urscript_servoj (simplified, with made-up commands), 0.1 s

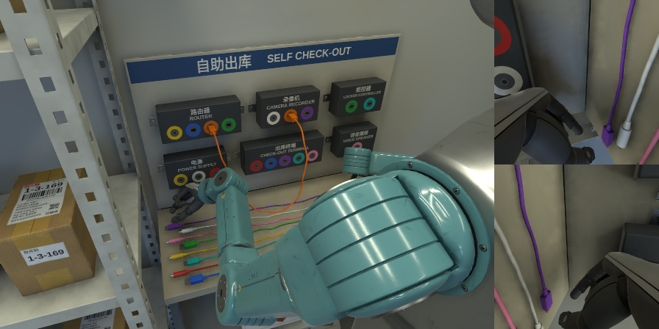R joints 50 19 -63 81 -13 -100 34, 557 -259 49, -8 -76 -65, 99 -10 0, 12, tips 15 28 125, 16 66 125, 7 43 74. L joints 35 12 -20 77 -32 -67 0, 617 356 50, 6 76 -64, -100 8 0, 12, tips 15 -28 124, 15 -66 126, 7 -43 74. Torso joints 285. Base. Camera -62 400 625, 78 -30 -54, -38 -93 -2
right: servoj([0.8749, 0.3301, -1.0927, 1.4110, -0.2284, -1.7432, 0.6014])
right: rq_move(224)
right: set_thumb([0.015, 0.028, 0.125])
right: set_index([0.016, 0.066, 0.125])
right: set_middle([0.007, 0.043, 0.074])
left: servoj([0.6141, 0.2070, -0.3406, 1.3372, -0.5551, -1.1742, 0.0034])
left: rq_move(224)
left: set_thumb([0.015, -0.028, 0.124])
left: set_index([0.015, -0.066, 0.126])
left: set_middle([0.007, -0.043, 0.074])
set_torso([0.285])
set_base([0.000, 0.000, 0.0000])

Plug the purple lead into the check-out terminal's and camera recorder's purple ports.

right: servoj([0.8521, 0.3050, -1.1071, 1.3319, -0.2550, -1.6876, 0.6391])
right: rq_move(223)
right: set_thumb([0.015, 0.027, 0.124])
left: servoj([0.6016, 0.2028, -0.3507, 1.2664, -0.5800, -1.1018, 0.0557])
left: rq_move(223)
left: set_thumb([0.016, -0.028, 0.124])
left: set_index([0.015, -0.067, 0.126])
set_base([0.000, 0.000, -0.0002])
